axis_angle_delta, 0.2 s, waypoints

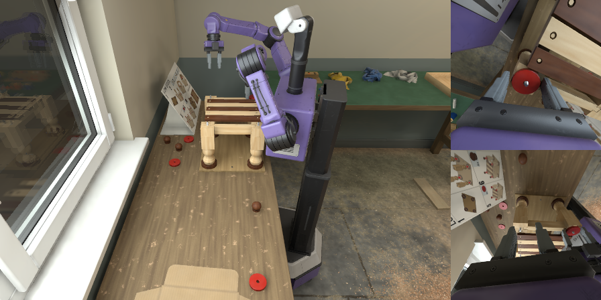R 475 -202 354, -10 31 -95, -88 -48 -6, 40. L 245 -140 244, 0 0 -100, 87 50 0, 66. Base. Camera 14 1183 897, 22 -77 -60, -96 -28 0

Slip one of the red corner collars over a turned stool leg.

right position: 0.0 0.0 0.0
left position: 0.0 0.0 0.2; rotation: 0.24 -0.96 -0.12 0.2
base: 0.0 0.0 0.0
